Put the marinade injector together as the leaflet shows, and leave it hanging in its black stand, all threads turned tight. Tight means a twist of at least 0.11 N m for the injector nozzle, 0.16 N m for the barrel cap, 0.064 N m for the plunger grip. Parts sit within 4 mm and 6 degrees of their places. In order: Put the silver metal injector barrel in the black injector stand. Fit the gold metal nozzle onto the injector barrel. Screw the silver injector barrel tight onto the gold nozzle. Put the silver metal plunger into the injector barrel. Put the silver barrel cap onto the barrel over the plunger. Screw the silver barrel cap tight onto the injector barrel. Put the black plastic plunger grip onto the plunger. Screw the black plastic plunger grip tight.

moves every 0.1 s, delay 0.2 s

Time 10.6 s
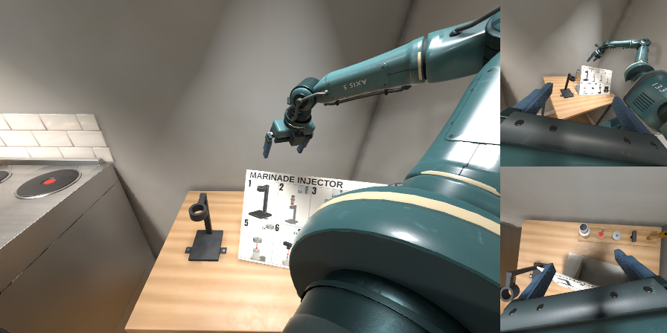C531 R526570387487591540595500530110e582496314 L395535242557517580582491443110e398582161 E452532

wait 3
L500500501
L499500505501500498500
L497499513503501495500
L495498524505502493500
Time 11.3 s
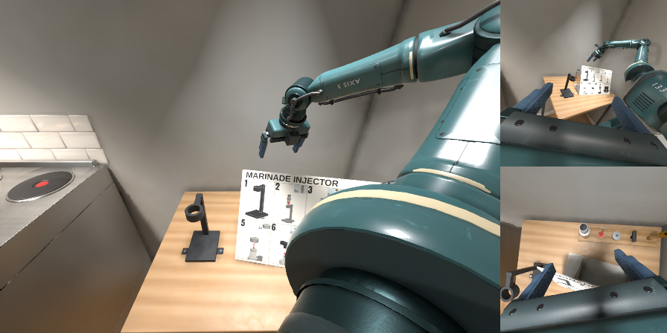C531 R524570388487591540595500531110e581496315 L395535241556517581583491444110e399582161 E451532

L495498536506502490500
L497497548507503487500
L501497559507504487500e496508543
L507498569506504487500e496504549
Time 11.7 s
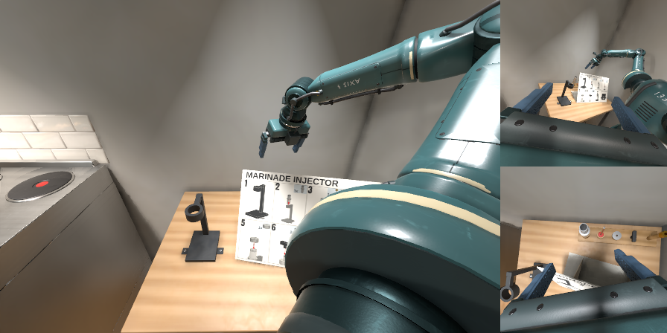C531 R524570388487591540595500531110e581495315 L393534253560503580579484441110e397586173 E451532

L515503578504504489500e499502555
L523514582502505496500
L530527581502505504500
L537534576502506510500
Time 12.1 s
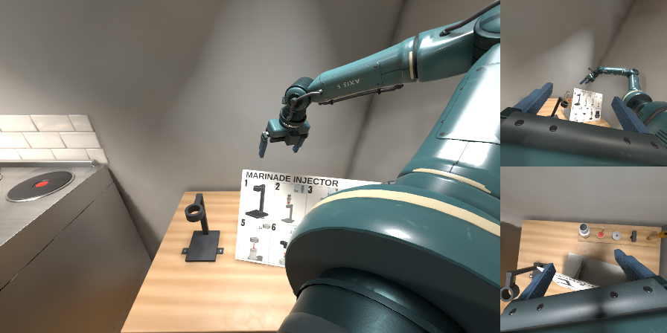C531 R524570388487591540595500531110e581495315 L397534284565487575571477434110e396586197 E451532

L544536568501506513500
L547534559500506514500
L546530548501506513500
L541525537501506512500
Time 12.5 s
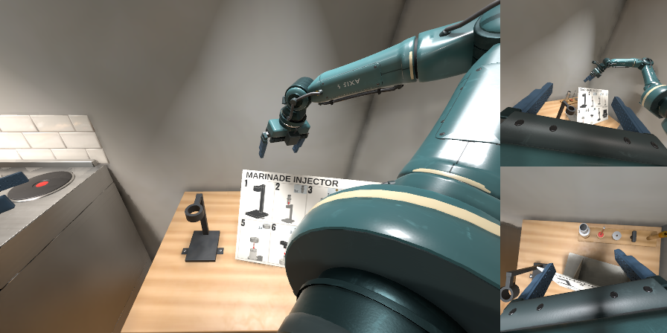C531 R524570388487591540595500531110e581495315 L414548315574496568567488427110e402584219 E451532

L533520526500505510500
L522513516500503507500
L510506508500501504500
hold
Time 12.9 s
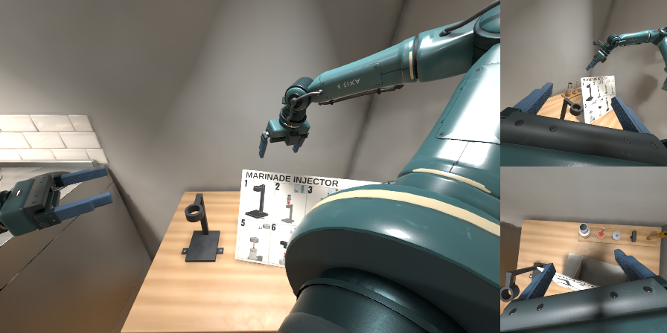C531 R524570388487591540595500531110e581495315 L428557329579506561562498421110e407582229 E451532

L500500500500500500500
hold
hold
R498513508500500500460 L507511505500500500460
R496527516500500500460 L514523510500500500460
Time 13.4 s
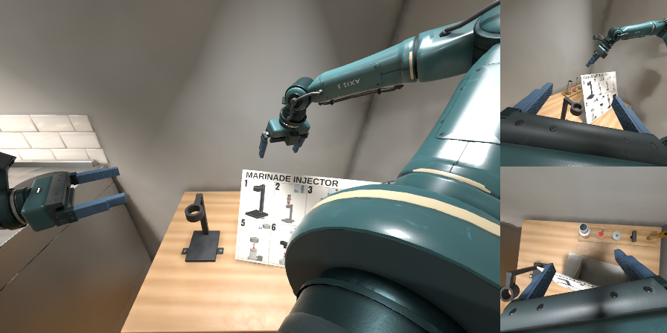C531 R524570388487591540595500531110e581496315 L431559331579509561561500421110e408581231 E451532

R495538523500500500460 L517527513500500500460
R494541525500500500460 L515524511501500500460
R494541526501500500463 L511518507501500500461
R494541527 L507512504
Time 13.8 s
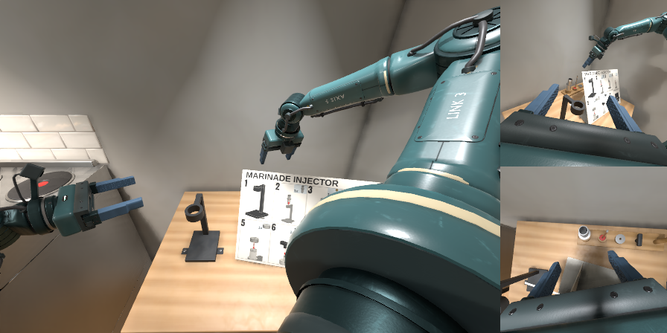C531 R522582395487591540595500531083e578500323 L437568335579509561561500421085e411584232 E451532

R494539525 L503506503
R495537522500501500500 L501502501
R496531517
R497525513
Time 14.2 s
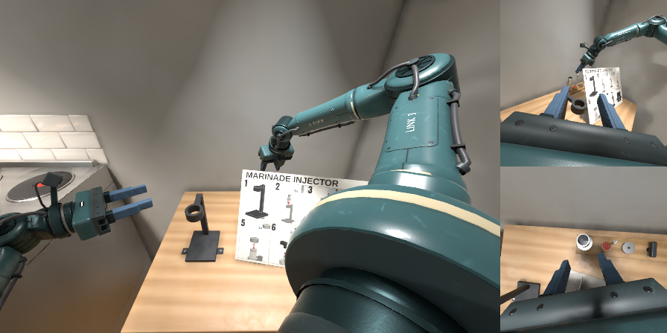C531 R519600406487591540595500531051e573513335 L439572337579508561561500421051e414586233 E451532

R497517510
R499512506
R499505503
hold
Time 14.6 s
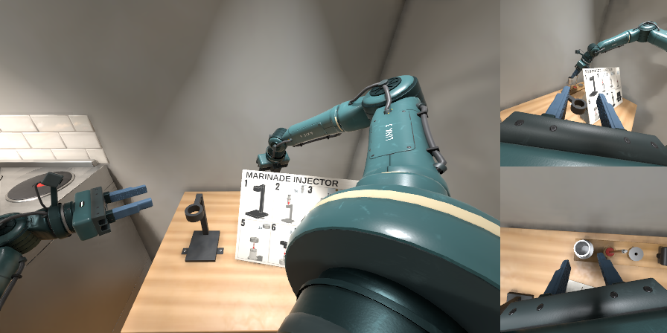C531 R518610411488591540595500530051e569521341 L439572337579508561561500421051e414586233 E451532

hold
R500500500
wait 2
R498508505
R496516511
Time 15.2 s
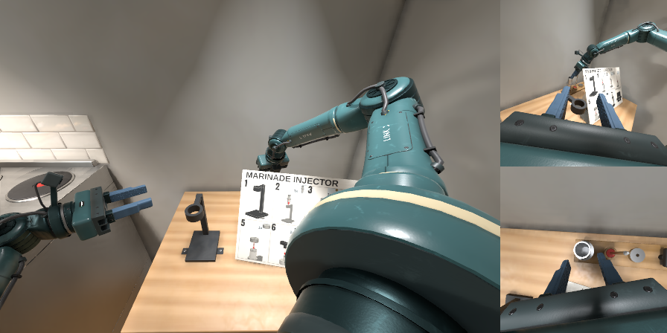C531 R518611411487591540595500530051e568522342 L439572337579508561561501421051e414586233 E451532

R497519512
R497517509
R498512506501500501500
R499509504
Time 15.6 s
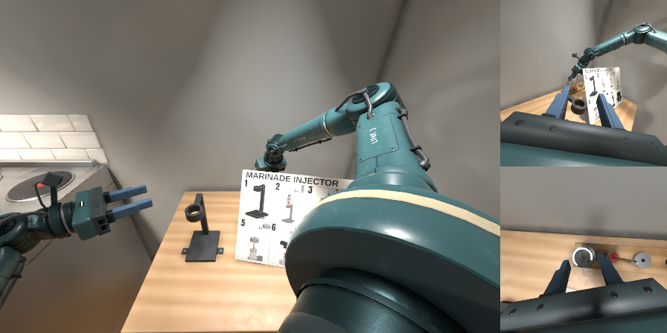C531 R517617415488591540595500530051e564525344 L439572337579508561561500421051e414586233 E451532

R499505503
hold
R500500500
R501500499500500500460
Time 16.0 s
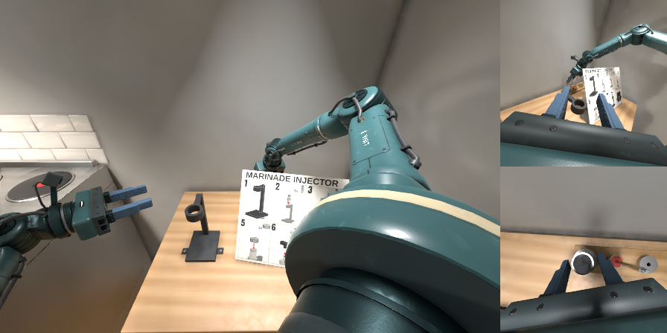C531 R516620417487590541595500530051e560527346 L439572337579508561561501421051e414586233 E451532

R501500499500500500460
R500500500500500500460
R500500500500500500463
hold
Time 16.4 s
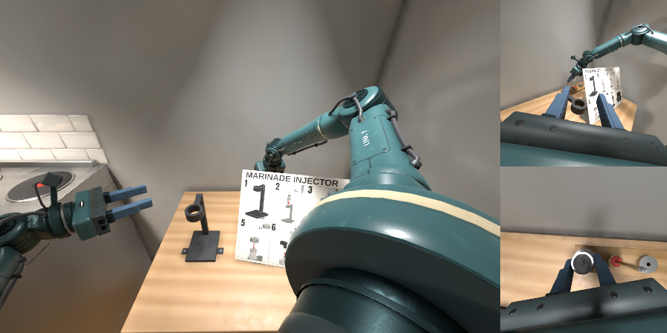C531 R516620417487590541595500530034e561527346 L439572337579508561561501421051e414586233 E451532

hold
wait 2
R500486500
R499471500
R497461499500499500500
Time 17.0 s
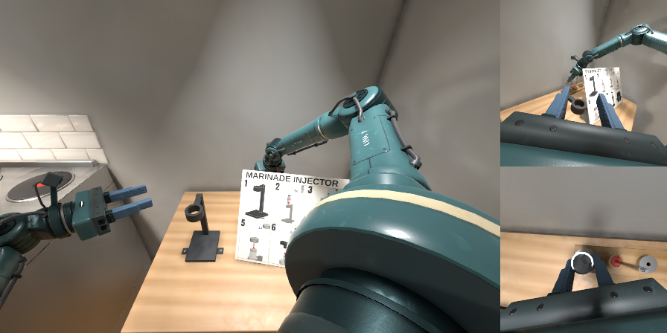C531 R516620417487591540595500530034e561527346 L439572337579508561561500421051e414586233 E451532

R496459496500498499500
R492455492500495500500
R488451487500492500500
R486449484500491500500
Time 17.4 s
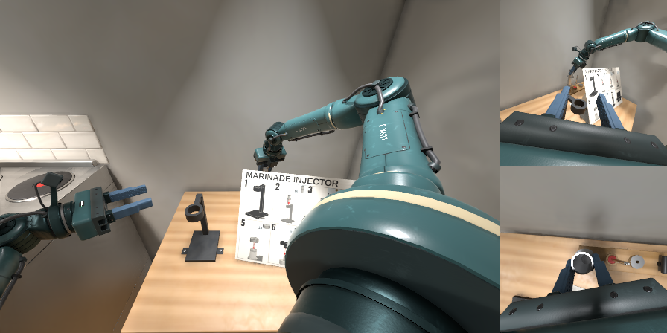C531 R515603416487591540595500532034e566522343 L439572337579508561561500421051e414586233 E451532

R485449484500491500500
R484449484500490500500
R484449484500490500500
R483450482500490500500
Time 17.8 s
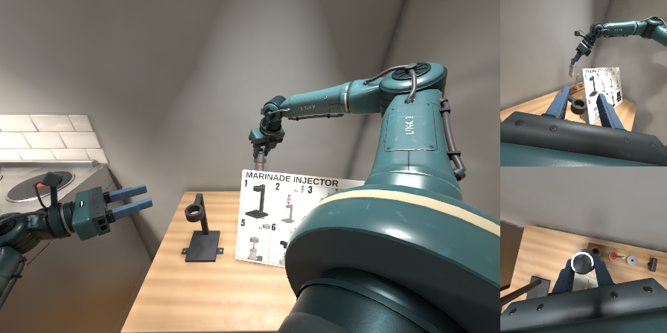C531 R509582409481590538590500544034e572516337 L439572337579508561561500421051e414586233 E451532

R481452479500490500500 L500500500
R477458474500490500500
R473466469500489500500
R469480464500489500500
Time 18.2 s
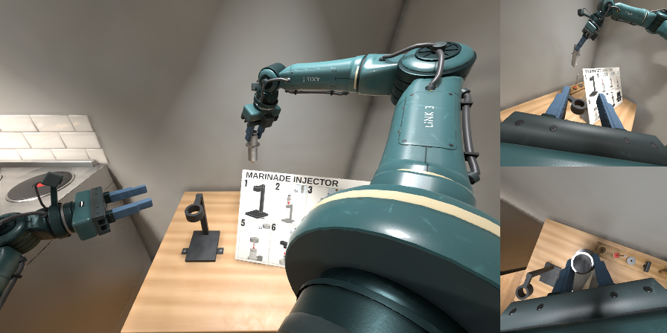C531 R502561400476590535582500557034e573509333 L439572337579508561561500421051e414586233 E451532

R466492461499490500500
R464498459499491500500e489490499
R463500458500491500500
R464503458500491501500
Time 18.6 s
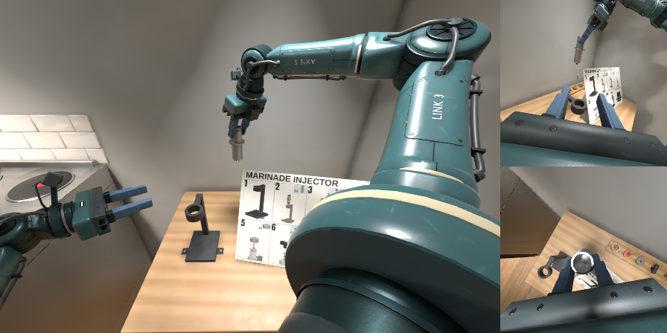C531 R486553382471591530571499570034e568501331 L439572337579508561561500421051e414586233 E451532

R465507459500490501500
R466515461500490500500
R468522463500491500500
R470526465499491501500
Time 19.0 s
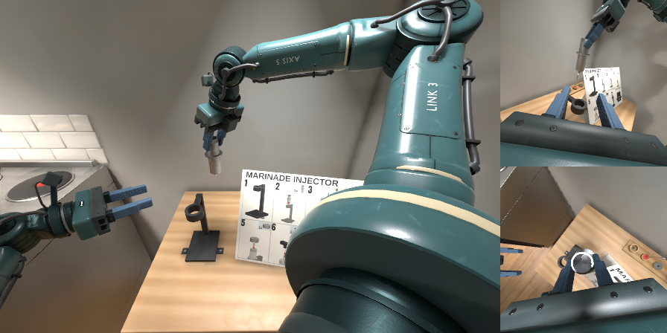C531 R472556366467591527561499579034e563497330 L439572337579508561561501421051e414586233 E451532

R474527469499491501500
R482528478500494500500e481506511
R489527487500497500500e487511513
R495522495
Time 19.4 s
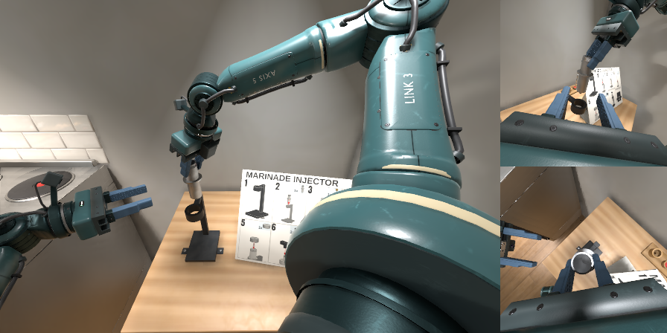C531 R460567352464591522551500586034e552493331 L439572337579508561561501421051e414586233 E451532

R499515498500499501500
R500508500
hold
hold
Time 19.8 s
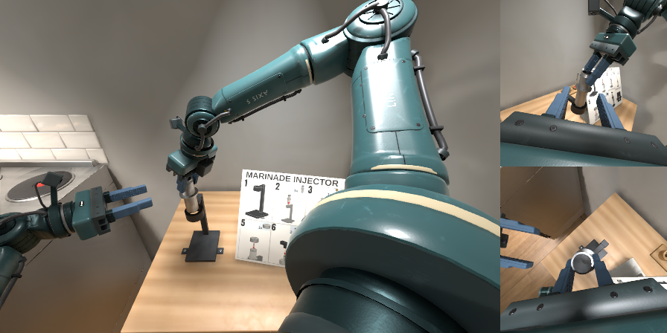C531 R458576350463591521549500587034e548496335 L439572337579508561561501421051e414586233 E451532

hold
hold
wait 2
R502499500
R503499501
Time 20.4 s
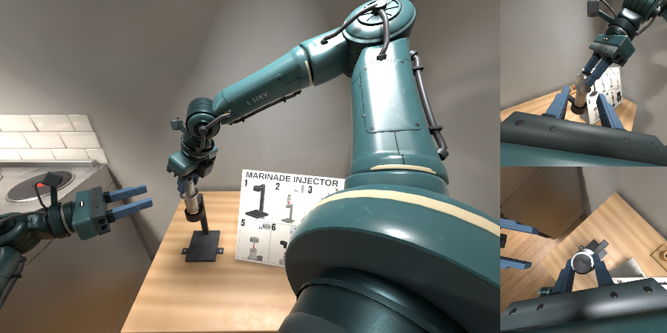C531 R458576350463591521549500587034e547496335 L439572337579508561561500421051e414586233 E451532

R502501501
R501502500
R500503499
R500504500
